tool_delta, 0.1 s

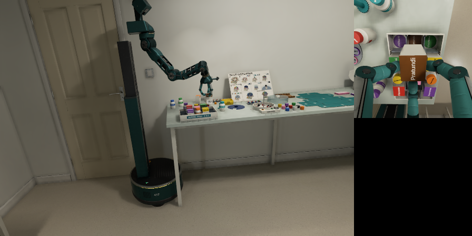R 213 366 1648, 0 100 0, -46 0 -89, 39, tips 0 -32 152, 28 16 153, -18 10 149. Base. Camera 1396, -3 31 95, 100 9 0

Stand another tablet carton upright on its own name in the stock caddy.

R497500499500500500486t500510497i489494496m498501500 B518500488
